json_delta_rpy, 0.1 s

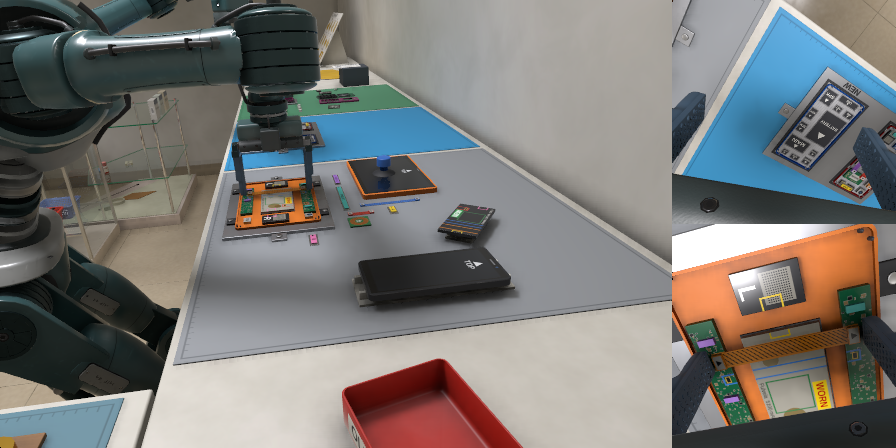R 371 -135 877, 0 1 -100, 94 -35 -1, 110. L 402 111 1078, 0 0 -100, 0 100 0, 110. Base. Camera 98 -934 1179, 40 82 -42, 89 -46 -6

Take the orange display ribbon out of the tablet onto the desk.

{"right": {"grip": 0.88}}
